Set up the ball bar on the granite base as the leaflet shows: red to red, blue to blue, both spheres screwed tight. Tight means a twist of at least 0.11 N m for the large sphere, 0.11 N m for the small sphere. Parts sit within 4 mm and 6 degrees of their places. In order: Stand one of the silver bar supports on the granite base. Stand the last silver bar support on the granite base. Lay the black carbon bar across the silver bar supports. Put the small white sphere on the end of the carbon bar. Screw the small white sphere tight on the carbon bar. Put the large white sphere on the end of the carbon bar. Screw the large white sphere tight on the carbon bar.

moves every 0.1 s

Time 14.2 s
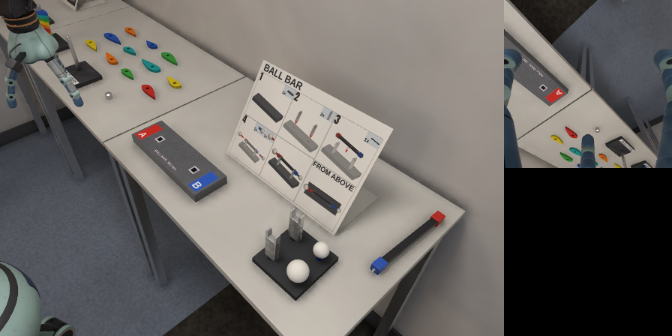C544 R389625440500600499412500548142t500418647i571541647m429541647e353546363

Rt500501500i499500500m501500500
R503501500500501500500t500512500i490494500m510494500
R508502499499503500500
R516504498498507500500t500510499i491495499m509495499
R525507497498511500500t500507499i491495499m509495499
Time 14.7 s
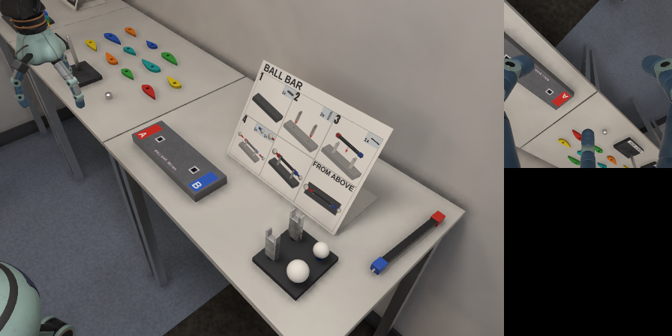C544 R394627439499600498416501554121t500431647i559534647m441534647e353546365

R534509494497514500500t500506500i490495500m510495500
R540511491496517500500t500505500i490494500m510494500
R543512488496518500500t500506500i489494500m511494500
R543513486496518500500t500507500i490494500m510494500
R541514484496517500500t500508500i490494500m510494500
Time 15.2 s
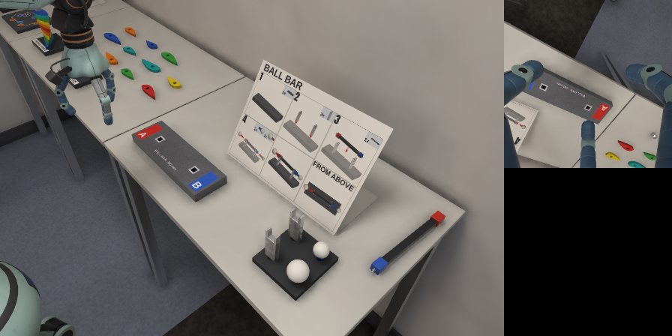C544 R413632434497600492435504576094t500440646i545526647m455526647e361548375

R541514483496517500500t500509500i490494500m510494500
R540514482496517500500t500509500i490494500m510494500
R539514482497516500500t500509500i490494500m510494500
R538514482497516500500t500511500i490494500m510494500
R538515481497516500500t500512500i491495500m509495500
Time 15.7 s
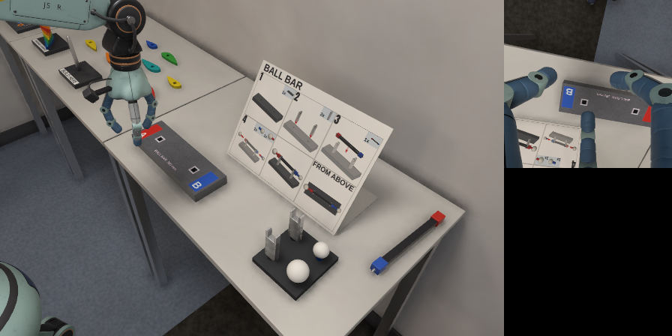C544 R437641422491599487465509593058t500457647i529517647m471517647e374553382

R538515482498516499500t500512500i496497500m504497500
R539515482498516499500t500512500i497498500m504498500
R539514482498516499500t500503499i494497498m506497498
R540515483499517498500t500513496i480489492m520489492
R542515482499518497500t500505499i494497498m505497498
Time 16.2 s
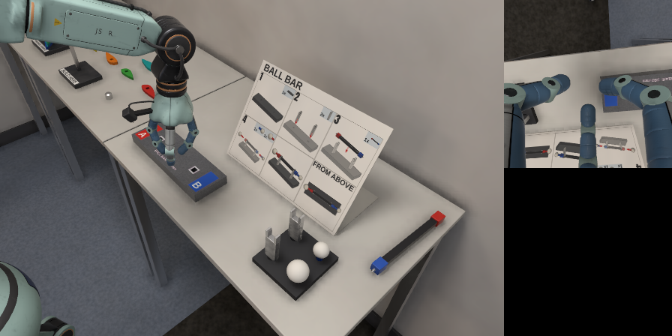C544 R459649412488599488497512599025t500473644i515509643m485509643e390560385

R542515482499517497500t500515495i486492493m514492493
R543516481500518497500t500497502i511506504m489506504
R544515480501518497500
R544515479501519496500i512507505m488507505
R544516478501519495500
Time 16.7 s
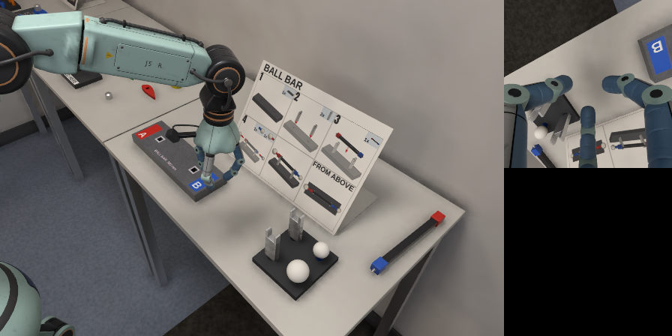C544 R483658401489599492532511594039t500472646i523513646m477513646e407571383

R544516477501519495500
R542515477501519495500
R538514477502518495500
R536514477502517495500
R532514478502515495500
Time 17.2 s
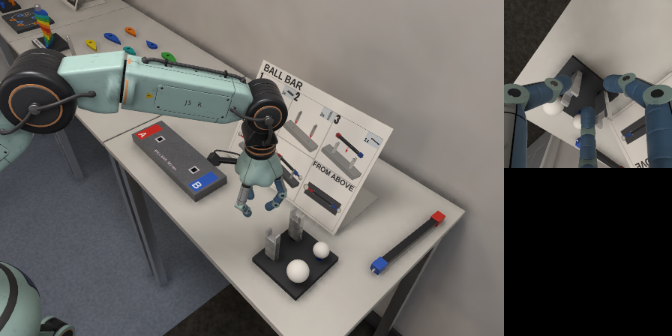C544 R505666388495600498562505578040t500472646i524514646m476514646e422584377

R526514481502513496500
R520512485501510497500
R514511489501507497500
R509508493501505498500
R504505496
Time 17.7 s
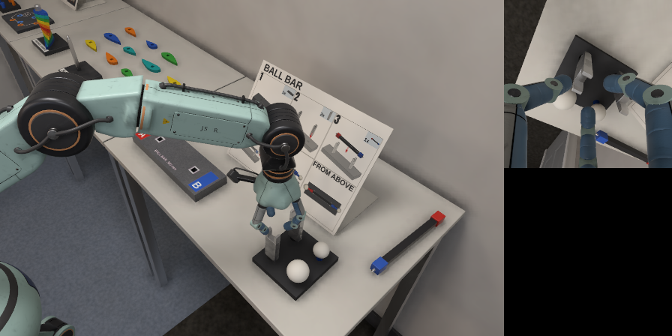C544 R513671382499600500574500568040t500472646i524514646m476514646e428592373

R501503499500501499500
R500501500
hold
hold
hold
R501502500
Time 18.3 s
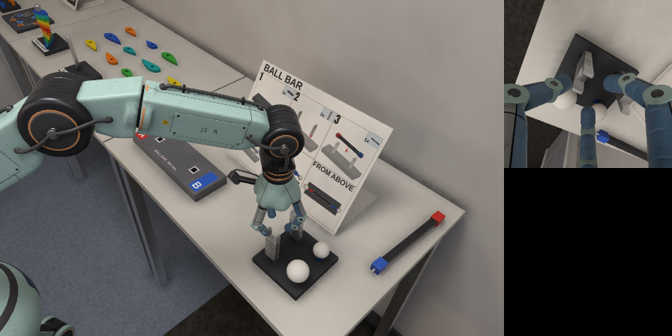C544 R513672381500600500574500567040t500472646i524514646m476514646e428592373

R501505500
R501512500500499500500
R501518500
R501522500
R501522500
